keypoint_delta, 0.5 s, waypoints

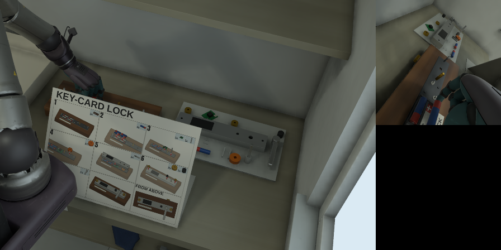R -223 1047 1080, 0 100 -1, 96 0 -29, 29, tips 15 16 124, 15 76 125, 6 45 63, -10 43 56, -22 42 51. Base. Camera 1938, 7 73 68, 100 -9 0

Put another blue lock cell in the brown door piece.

R498507500519500496490499505t500512498i501488498m500500500r500500500l500500500 B500500500
